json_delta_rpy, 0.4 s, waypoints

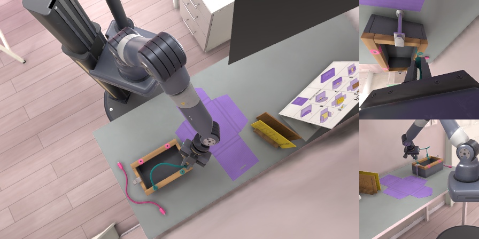R 419 -330 144, -15 -58 -80, 98 -18 -5, 14. Camera 396 -321 1142, -7 16 -99, 94 35 -1

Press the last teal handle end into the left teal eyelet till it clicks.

{"arm": {"position": {"x": -3.2, "y": -26.6, "z": -7.2}, "rotation": {"roll": -3.0, "pitch": -1.3, "yaw": 4.8}, "grip": 0.00}}
